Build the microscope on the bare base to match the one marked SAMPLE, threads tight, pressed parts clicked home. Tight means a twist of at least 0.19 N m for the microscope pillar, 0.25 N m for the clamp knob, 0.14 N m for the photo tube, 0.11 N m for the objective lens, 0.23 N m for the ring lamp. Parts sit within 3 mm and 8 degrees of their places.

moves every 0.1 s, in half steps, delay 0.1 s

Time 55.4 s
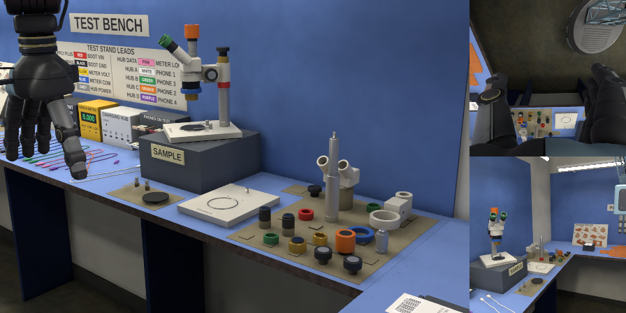C517 R421567483500600500429500570152t500408676i530590678m500590678r470590678e394399537

hold
Ri500503499r500503499
Ri500513494r500513494
Ri500520490r500520490
Ri500528482r500528482
Ri500522485r500522485
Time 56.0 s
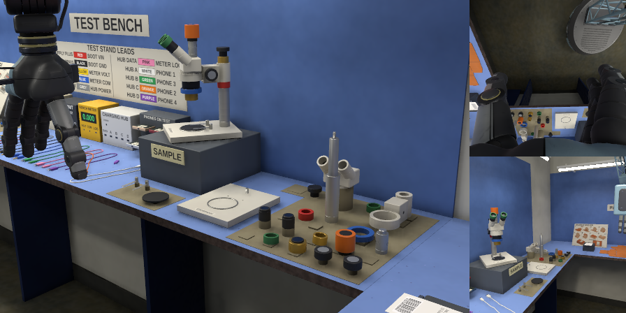C517 R421567483500600500429500570152t500408676i530609669m500590678r470609669e394399537

Ri500515489r500515489
Ri500507494r500507494
hold
hold
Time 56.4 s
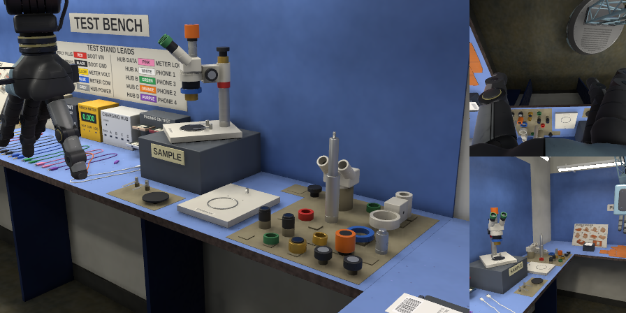C517 R421567483500600500429500570152t500407676i530623659m500590678r470623659e394399537

R501502511t500504500m500497500
R502504525502500499500t500507500m500493500
R504510557503500497500t500510500m500490500
R509516589505502495500t500511500m500490500
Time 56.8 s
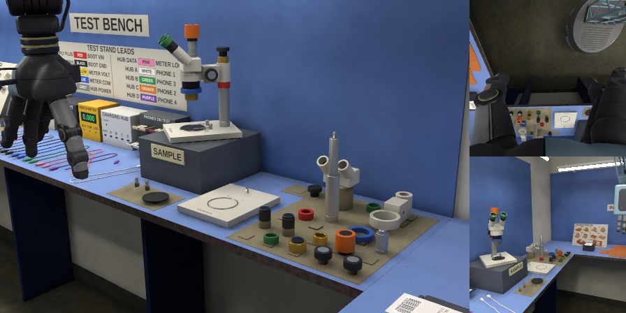C517 R421568486500600500429500571149t500413676i530620661m500585679r470620661e394399538

R511522618506502493500t500510499m500490499
R512524631508502492500t500508499m500490499e489486512
R513524637508500492500t500506499m500489499e489488503
R513524637510500492500t500506500m500489500
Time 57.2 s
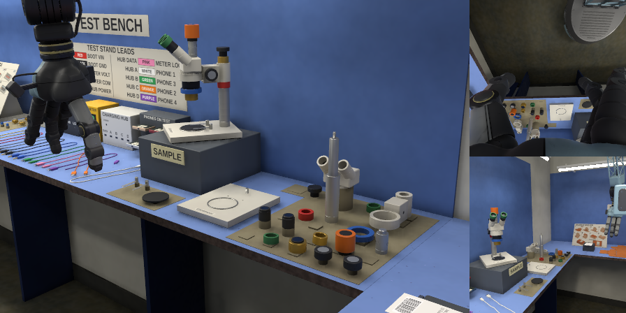C517 R424573513506600505430500571122t500425676i530620661m500570678r470620661e392396542

R514524640510502492500t500507500m500489500
R514526640511502490500t500508500m500494500
R512522625508502492500t500508500m500495500
R508516601508500494500t500509500
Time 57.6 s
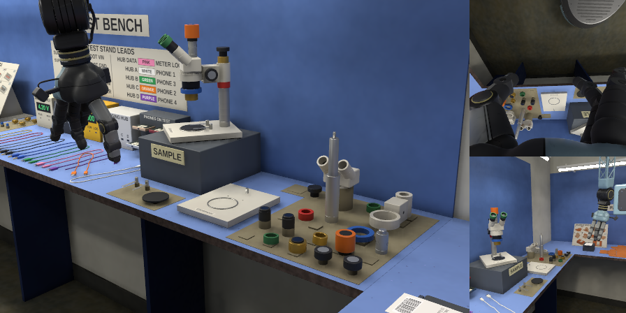C517 R426578538510599509431500572106t500431676i530620661m500561678r470620661e392396541

R507514588507500496500t500500501m500494500
R504514590505502495500t500497500m500499500e503530416
R498516607505502497500t500499500e514542421
R493516626t500505499e527546457
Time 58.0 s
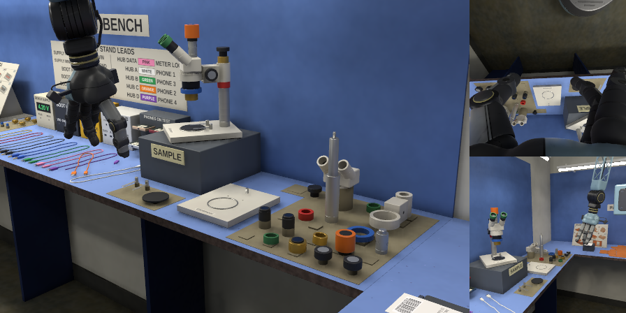C517 R427581557513598512432500573101t500433676i530620661m500557678r470620661e393400532

R484518638t500506500m500494500e541544502
R477518639500502500500t500515500i500501499m500479499r500501499e546540538
R470514637497502503500t500502500i500505496m500501500r500505496e547532568
R462512633496502507500t500501500e543526591
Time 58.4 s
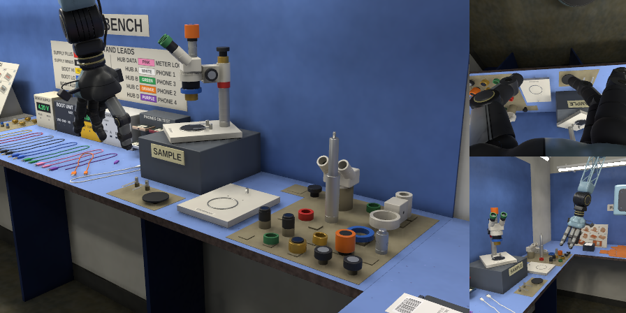C517 R422585588512599511432500574080t500443676i530619662m500546678r470619662e403410535

R457512631494502509500i500505496r500505496e534518610
R451508630494502509500i500504496r500504496e524514616
R445502628492502508500i500502498r500502498e517514614
R441496625494502509500e512514606
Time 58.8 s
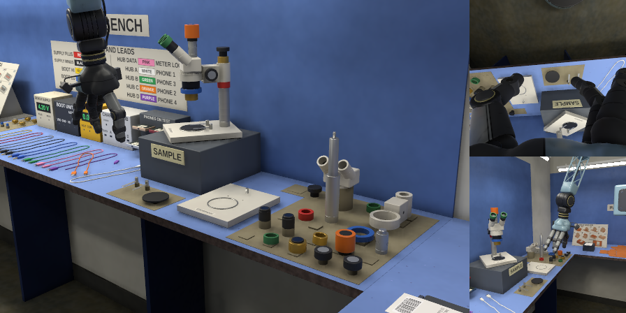C517 R412587614507600506434500575094t500440676i530624657m500557678r470624657e409413558

R440490625494502509500e507514597
R438482623494502507500e501510587
R435474620497502505500e494508579
R433466617497502505500e490502574
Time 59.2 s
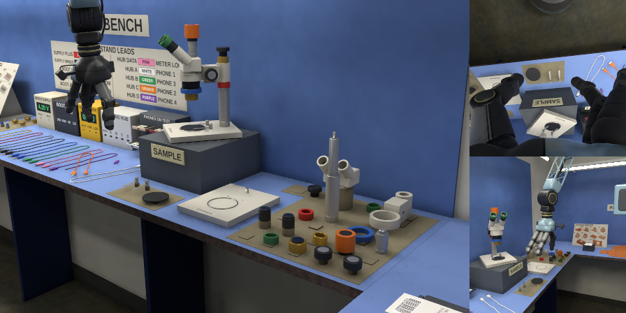C517 R399583638502600501435501576094t500440676i530625657m500558678r470625657e409416577

R432460615e485498568
R430454612499502504500
R429446610
R427442608e468484562
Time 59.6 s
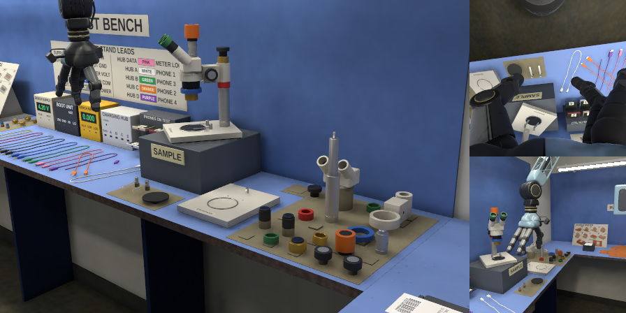C517 R387576658500600500436501577094t500440676i530625657m500558678r470625657e406415588

R427442608502502500500e468488560
R428442604e471492559
R434444599e472494555
R441450588e473498551
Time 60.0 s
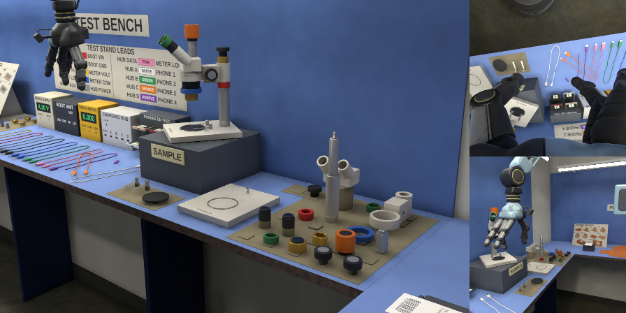C517 R371562682500600500437500578094t500440676i530625657m500558678r470625657e398412604

R451460572500502500500e477500542
R461470556e481500532
R477480535e489500520
R487488519e495500511
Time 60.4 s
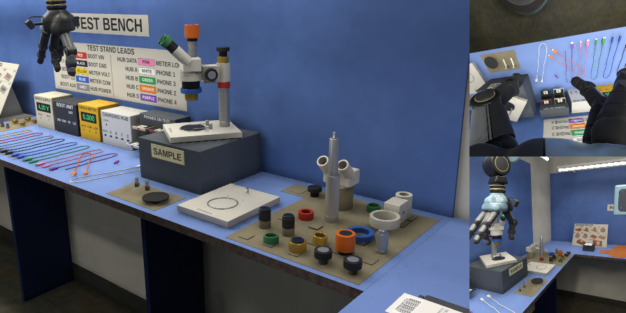C517 R363556694501600499438501578094t500440676i530625657m500558678r470625657e394412610

R496494509e499500504
hold
R500500500
hold
hold
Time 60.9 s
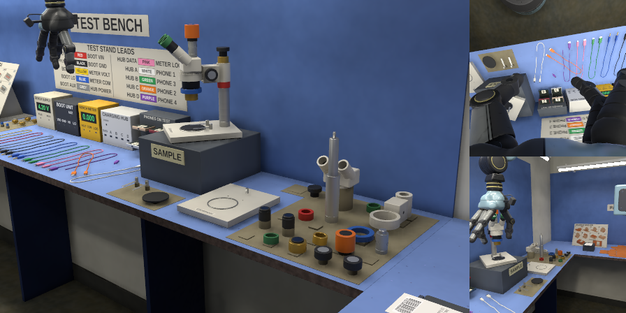C517 R362555695501600500437501578094t500440676i530625657m500558678r470625657e393412612

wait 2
B500500499
B500500496
B500500489
B500500481
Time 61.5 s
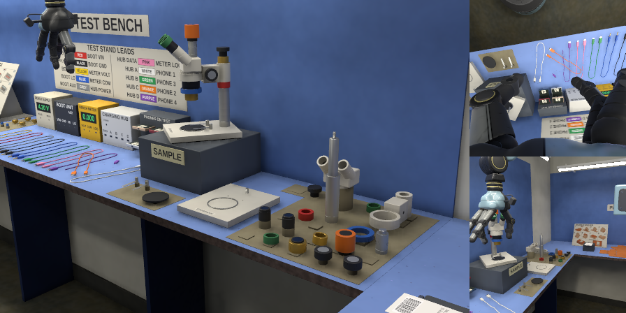C517 R362555695501600500438501578094t500440676i530625657m500558678r470625657e394412611

B501500474
R502500499 B501500467
B501500460
B501500453
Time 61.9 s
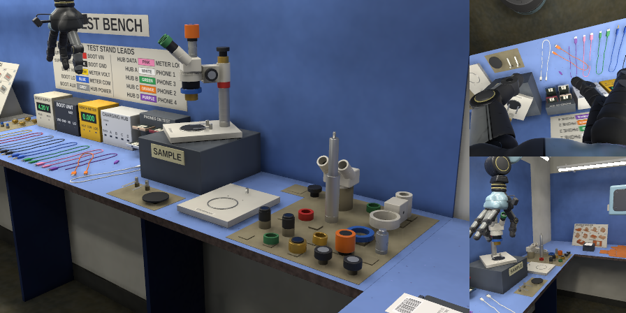C517 R372555691501600500443501582094t500440676i530625657m500558678r470625657e398412605

B501500448
R502500499 B501500442
B501500437
B502500431
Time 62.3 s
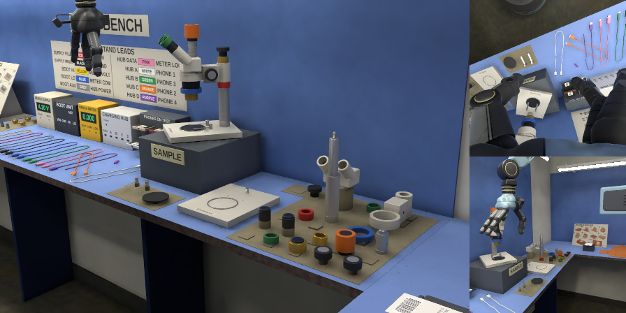C517 R392555678501600500456501590094t500440676i530625657m500558678r470625657e405412590

B502500427
R500500498 B502500424
B502500421
R499498498502502500500 B502500418
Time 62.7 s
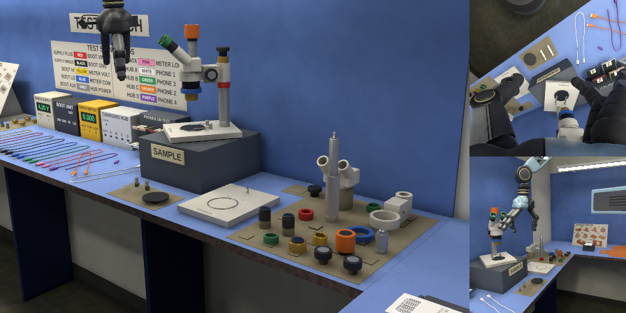C517 R417555657500600499475501597094t500440676i530625657m500558678r470625657e412412567

B502500416
R500500498500500500500 B502500416
B502500415
B502500415
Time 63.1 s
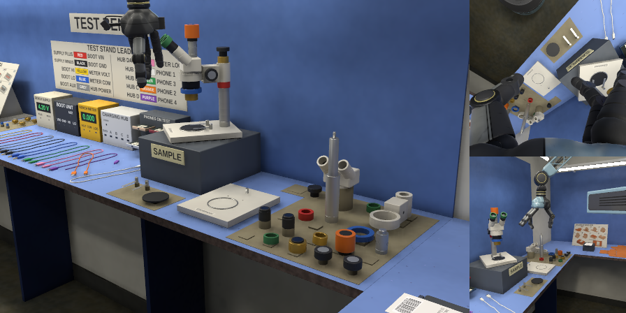C517 R440555626500600500498500600094t500440676i530625657m500558678r470625657e413412540

B502500415
B502500417
B502500419
B502500422
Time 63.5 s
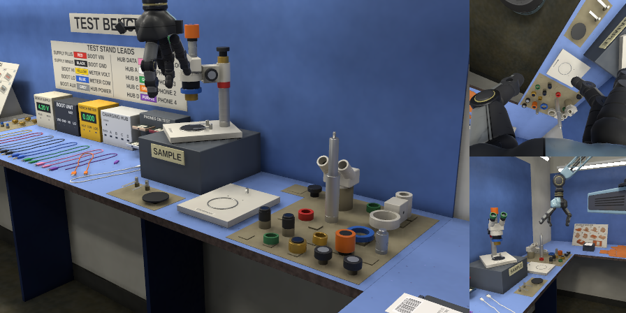C517 R454555590500600500522500598094t500440676i530625657m500558678r470625657e408412513

B501500425
B501500429
B502500433
R500498502 B502500438
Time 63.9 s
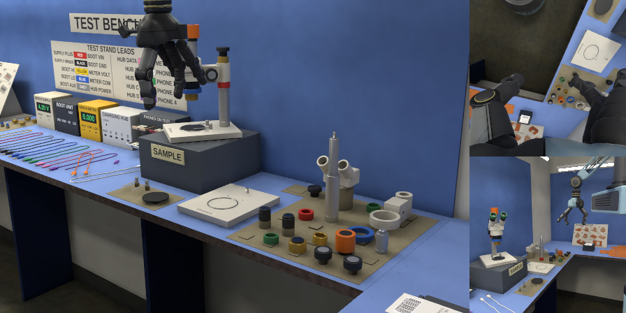C517 R460555552500600500544500590094t500440676i530625657m500558678r470625657e396412486

B501500443
B501500450
B501500456
R500500502 B501500463
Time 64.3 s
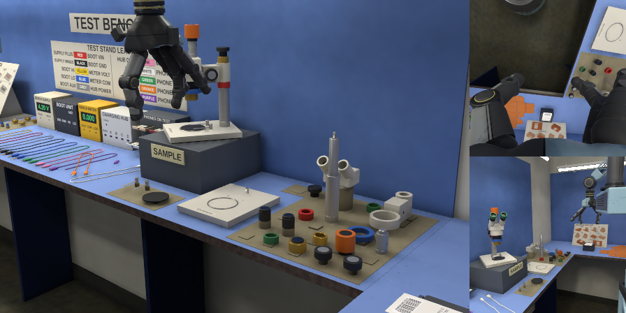C517 R459555530500600500557500582094t500440676i530625657m500558678r470625657e388412475

R501502502 B501500469
B501500476
B500500483
R500498502 B500500491
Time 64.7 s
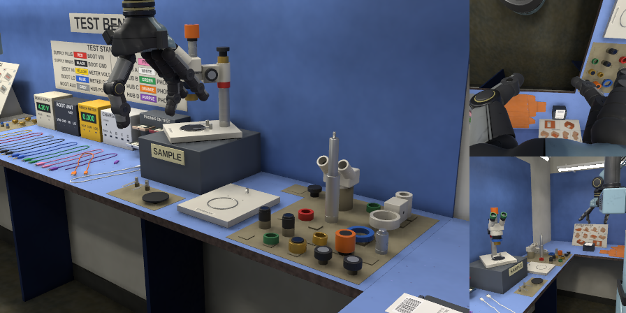C517 R457555515500600500564500577094t500440676i530625657m500558678r470625657e381412467

B502500497
B508500501
R502502500 B516500501
B526500501
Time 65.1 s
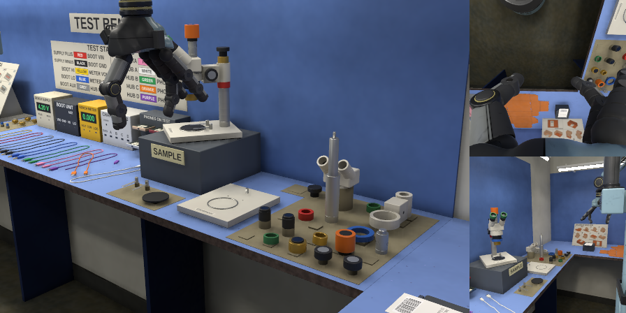C517 R457555513500600500565500576094t500440676i530625657m500558678r470625657e381412466

B535500501
B543500502
B549500502
B556500502
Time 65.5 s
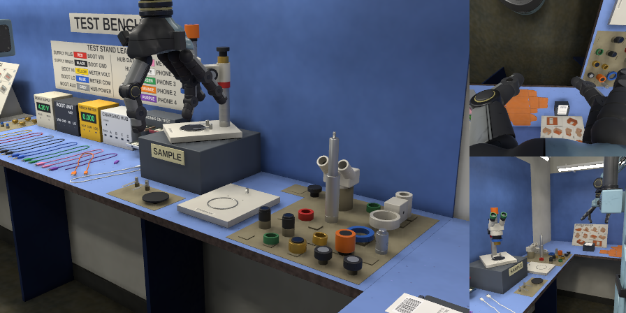C517 R468555506500600500565500576094t500440676i530625657m500558678r470625657e392412459

B562500502
B568500502
B571500502
B574500503
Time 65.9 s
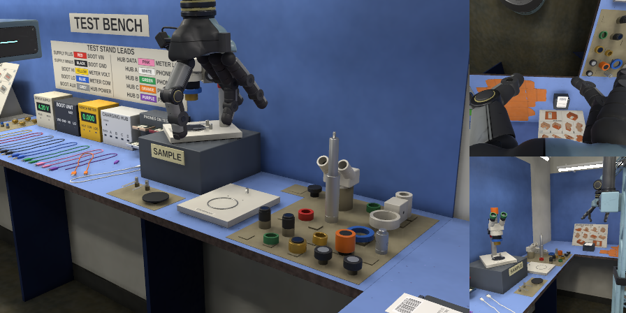C517 R489555493500600500564500576094t500440676i530625657m500558678r470625657e413412445

B575500503
B576500503
B575500503
B573500503
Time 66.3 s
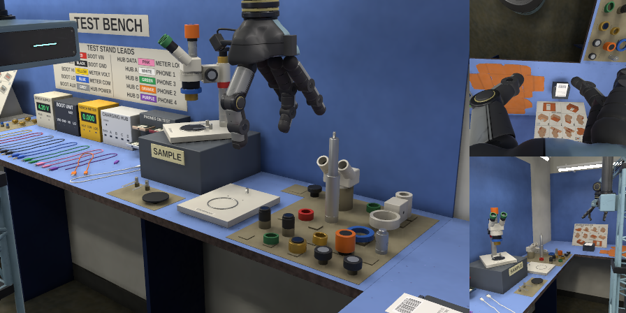C517 R514555477500600500564500577094t500440676i530625657m500558678r470625657e438412429

B569500502
B565500502
B560500502
B555500502
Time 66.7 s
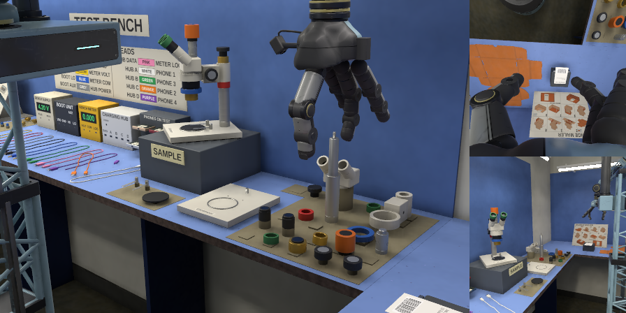C517 R538555462500600500563500577094t500440676i530625657m500558678r470625657e463412414

B547500502
B539500502
B531500501
B523500501
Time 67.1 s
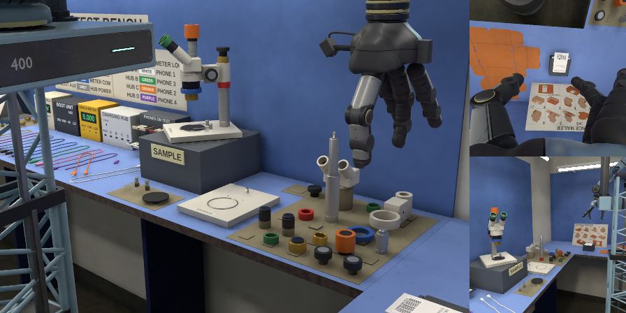C517 R555556452500600500563500578094t500440676i530625657m500558678r470625657e480412404

B513500501
hold
B500500504
B500500510
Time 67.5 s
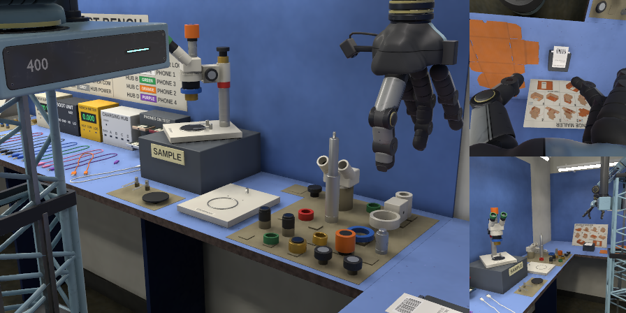C517 R561555450500600500563500578094t500440676i530625657m500558678r470625657e486412401

B500500518
B500500525
B499500531
B500500537
